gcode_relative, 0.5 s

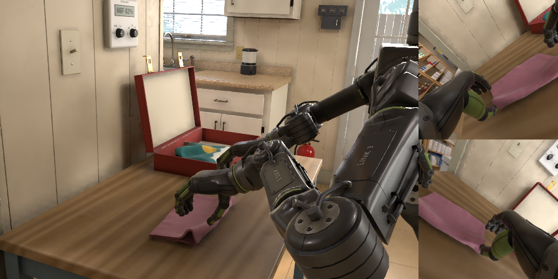R 403 -7 77, 30 7 -95, 95 4 30, 40, tips 15 21 124, 21 75 125, 4 78 125, -13 77 122, -28 80 110. L 404 202 75, 29 -7 -95, -95 5 -30, 40, tips 15 -21 124, 21 -75 125, 4 -76 125, -13 -77 122, -27 -80 110. Base. Camera 106 920 461, 35 -89 -27, -92 -38 4

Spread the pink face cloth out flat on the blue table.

T1 G91 G1 X6.2 Y4.1 Z-29.0 A0.3 B5.0 C-0.4 S29.6
T1 M100 (thumb) -0.4 2.7 0.9
T1 M100 (index) 0.0 -2.9 0.6
T1 M100 (middle) 0.0 -4.9 0.2
T1 M100 (ring) 0.0 -2.9 0.0
T1 M100 (little) -0.1 -3.6 0.0
T2 G91 G1 X6.5 Y-2.7 Z-27.1 A0.0 B5.1 C0.5 S26.2
T2 M100 (thumb) -0.4 -5.8 0.3
T2 M100 (index) 0.0 3.3 0.5
T2 M100 (middle) 0.0 0.4 0.5
T2 M100 (ring) 0.0 4.2 0.0
T2 M100 (little) 0.1 5.5 0.0
